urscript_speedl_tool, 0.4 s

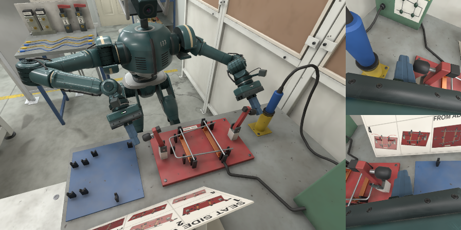R -126 494 368, 44 58 -69, -85 1 -53, 0. L 352 491 517, 39 57 -72, -88 -1 -48, 0. Base. Camera 635, 0 70 71, 100 0 0

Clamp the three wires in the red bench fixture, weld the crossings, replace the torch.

speedl(in_tool([0.060, -0.084, -0.008, 0.06, 0.02, -0.05]), a=5) # right
rq_move(255) # right
speedl(in_tool([0.032, 0.082, -0.043, -0.08, 0.00, 0.10]), a=5) # left
rq_move(252) # left
set_base([0.000, 0.000, 0.000])
